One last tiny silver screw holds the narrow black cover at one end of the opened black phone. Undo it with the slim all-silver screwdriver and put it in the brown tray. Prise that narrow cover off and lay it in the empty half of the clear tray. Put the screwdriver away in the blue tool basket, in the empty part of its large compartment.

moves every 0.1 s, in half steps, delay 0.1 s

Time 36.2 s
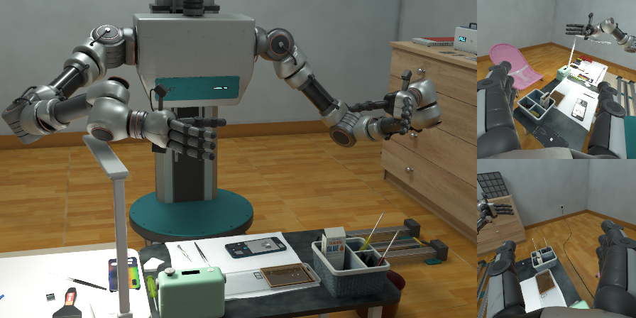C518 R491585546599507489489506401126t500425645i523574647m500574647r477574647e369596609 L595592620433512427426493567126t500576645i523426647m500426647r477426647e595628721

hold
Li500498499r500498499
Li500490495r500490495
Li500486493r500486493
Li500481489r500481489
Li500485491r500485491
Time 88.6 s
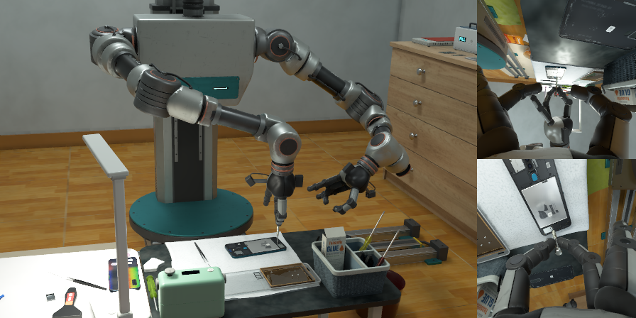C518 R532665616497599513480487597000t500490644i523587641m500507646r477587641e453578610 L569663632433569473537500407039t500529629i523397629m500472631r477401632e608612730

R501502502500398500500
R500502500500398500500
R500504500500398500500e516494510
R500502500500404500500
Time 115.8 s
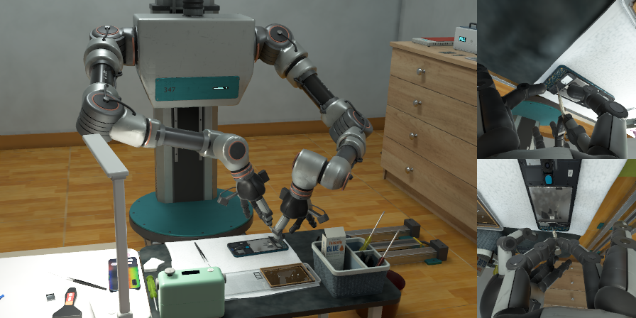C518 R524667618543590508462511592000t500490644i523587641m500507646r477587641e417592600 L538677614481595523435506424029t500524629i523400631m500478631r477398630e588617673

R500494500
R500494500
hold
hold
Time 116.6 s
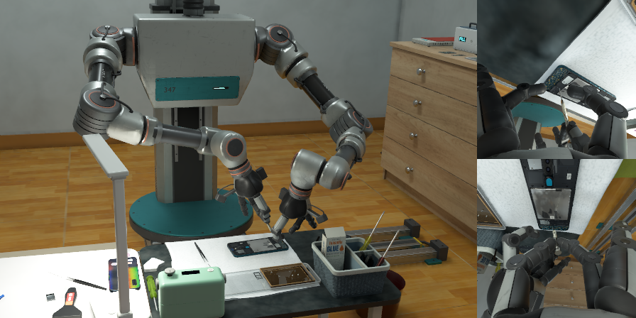C518 R521664617543590508462511592000t500490644i523587641m500507646r477587641e415590600 L537677614483596522432505427029t500524629i523400631m500478631r477398630e588617673

R421474477512496498500 L488502507485528494500e501504504
R413474471516496497500 L485502507484532493500
R412474469516496497500 L484504508484532493500
R412476469517496499500 L484504508484530493500
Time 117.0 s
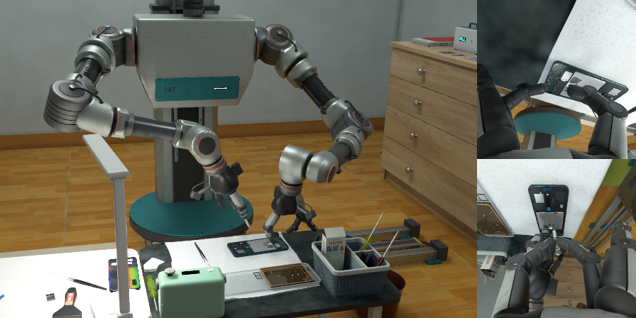C518 R504659612545588516460504591000t500490644i523587641m500507646r477587641e398584597 L535678615492599514418501443029t500524629i523400631m500478631r477398630e589617674

R416476468517494499500 L486504509484530493500
R433480475514496498500 L488504507484530493500
R452486483510498499500e458474506 L489508506486528493500
R474492490506498501500e481484503 L493512504492516496500
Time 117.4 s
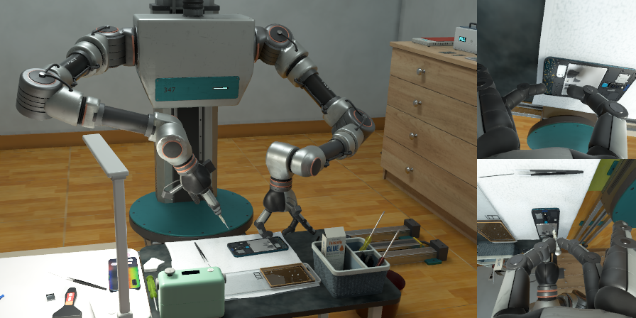C518 R488654607545585526458495590000t500490644i523587641m500507646r477587641e381577599 L532679617499600502407500463029t500524629i523400631m500478631r477398630e590617675

L497516503
L500516500
L500512500
L500508500
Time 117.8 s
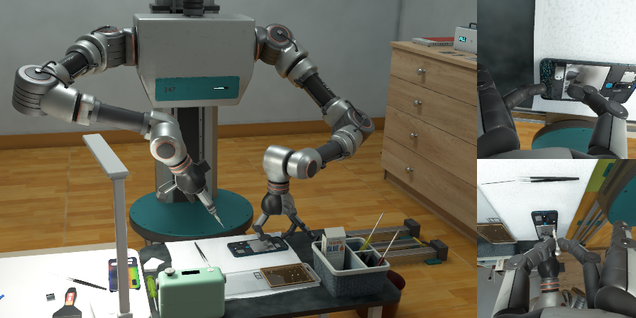C518 R486653606545585528457494590000t500490644i523587641m500507646r477587641e379575599 L531682617500600500406500467029t500524629i523400631m500478631r477398630e590617676

hold
hold
hold
L500502500500500497500
L500506500502500496500
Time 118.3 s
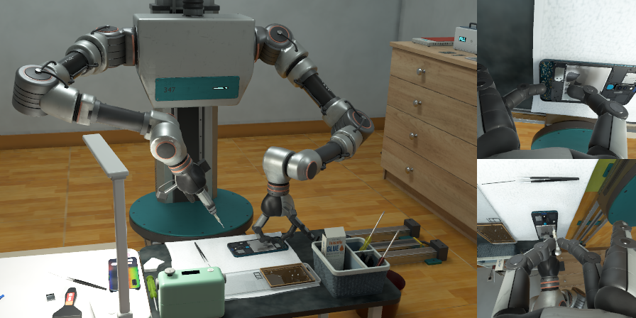C518 R486653606545585528457494590000t500490644i523587641m500507646r477587641e379575599 L531683617500600500406500467029t500524629i523400631m500478631r477398630e590617676

L500506500
L500504500
hold
hold
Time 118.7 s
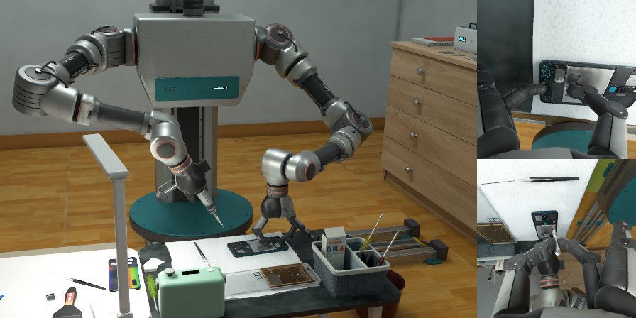C518 R486653606545585528457494590000t500490644i523587641m500507646r477587641e379575599 L531684617502600501406502467029t500524629i523400631m500478631r477398630e589618675

hold
Lt500495500m500505500
hold
Lt500495500m500505500
Lm500505500
Lt500497500m500505500
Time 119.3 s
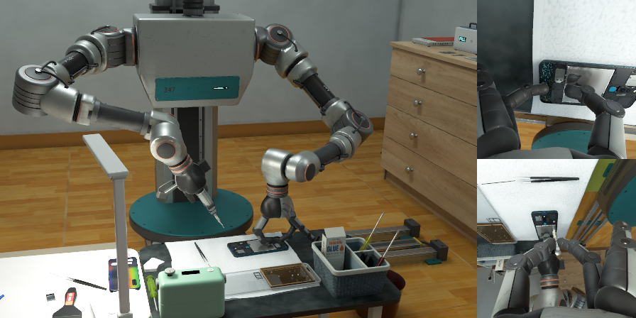C518 R486654606545585528457494590000t500490644i523587641m500507646r477587641e379575599 L531684617502600501406502467020t500520629i523400631m500482631r477398630e589618675

Lt500497500i500498498m500505500
Lt500496500m500505500
Lt500496499m500505500
Lt500500499m500502499
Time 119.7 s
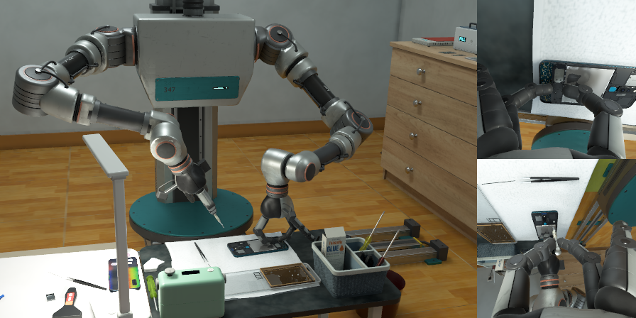C518 R486654606545585528457494590000t500490644i523587641m500507646r477587641e379575599 L531684617502600501406502467012t500517630i523400632m500487631r477398630e589618675

L500502500t500498498i500499499m500505497r500501501
Lt500497497i500502502m500506496r500505504
Lt500496498i500504504m500506497r500507506
Li500505504r500506505
